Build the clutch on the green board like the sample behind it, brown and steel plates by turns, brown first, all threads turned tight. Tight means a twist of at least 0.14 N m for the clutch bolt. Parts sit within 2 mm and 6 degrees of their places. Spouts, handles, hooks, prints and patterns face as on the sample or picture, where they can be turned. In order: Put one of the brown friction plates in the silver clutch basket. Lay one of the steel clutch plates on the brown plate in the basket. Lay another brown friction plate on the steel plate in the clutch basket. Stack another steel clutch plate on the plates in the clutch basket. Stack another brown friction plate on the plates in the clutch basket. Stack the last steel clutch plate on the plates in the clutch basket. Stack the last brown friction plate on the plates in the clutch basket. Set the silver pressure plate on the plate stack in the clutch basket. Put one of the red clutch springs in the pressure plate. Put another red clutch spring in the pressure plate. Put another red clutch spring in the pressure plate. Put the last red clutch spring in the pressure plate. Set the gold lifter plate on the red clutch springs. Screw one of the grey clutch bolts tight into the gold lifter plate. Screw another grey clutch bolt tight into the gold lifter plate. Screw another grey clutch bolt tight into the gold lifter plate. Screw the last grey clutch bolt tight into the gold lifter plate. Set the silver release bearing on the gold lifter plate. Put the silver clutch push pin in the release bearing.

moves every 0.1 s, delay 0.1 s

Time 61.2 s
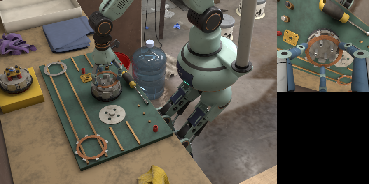C542 R465710505500600500541500409094t500446647i548527647m452527647e526594538

R500512500
R500510500
R500507500
Rm517493499
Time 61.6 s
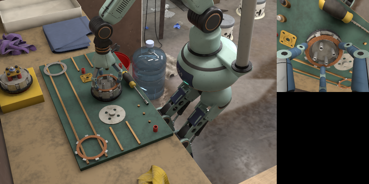C542 R465715505500600500541500409094t500446647i548527647m452527647e524596537

hold
hold
R500500500500499499500t500505500i492496500m509496500
Rt500499500i499500500m500499500
R500500500500500500500t500497500i502501500m498501500
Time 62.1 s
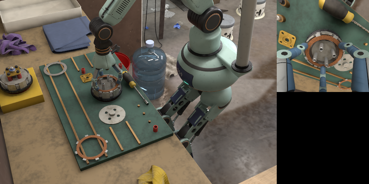C542 R465716505500600500541500409094t500446647i548528647m452528647e524596537

R500500500t500496500i503502500m497502500
Rt500496500i503502500m497502500
hold
hold
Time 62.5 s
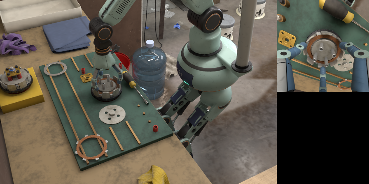C542 R465716505500600500541500409099t500442647i550529647m450529647e524596537

hold
R500494500t500497500i504502500m496502500
R498488501i505503500m495503500
R488484508i503502500m497502500
R475484515m499500500
